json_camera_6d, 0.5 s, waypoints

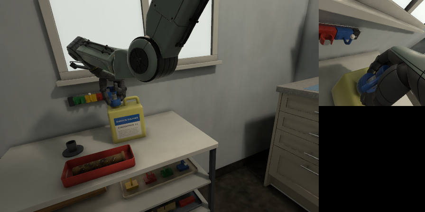R -215 -33 760, 9 94 34, 55 -32 77, 46, tips 21 23 149, 31 89 150, 8 89 150, -13 52 68. Camera 414, -8 -94 -33
{"arm": {"position": [-0.215, -0.033, 0.760], "rotation": [-0.828, -0.120, 0.548, 0.555, -0.325, 0.766], "gripper": 0.046, "thumb": [0.021, 0.023, 0.149], "index": [0.031, 0.089, 0.150], "middle": [0.008, 0.089, 0.150], "ring": [-0.013, 0.052, 0.068]}}

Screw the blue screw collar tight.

{"arm": {"position": [-0.214, -0.033, 0.759], "rotation": [-0.844, -0.110, 0.526, 0.531, -0.320, 0.785], "gripper": 0.049, "thumb": [0.021, 0.022, 0.149], "index": [0.031, 0.090, 0.150], "middle": [0.008, 0.089, 0.149], "ring": [-0.013, 0.052, 0.068]}}
